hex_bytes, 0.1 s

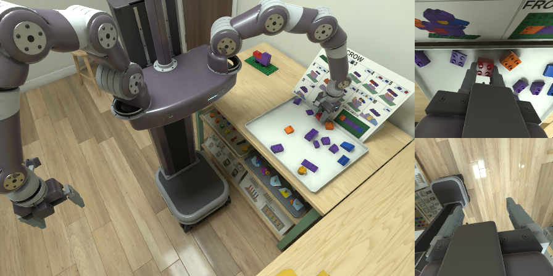R -417 630 220, 0 100 0, -83 0 -55, 94. L 519 827 740, 0 100 0, 39 0 -92, 31. Base. Camera 866, -1 80 60, 100 2 0

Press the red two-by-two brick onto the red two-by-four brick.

8028048028008008000007FA76B73A7FD809856FF0800800800
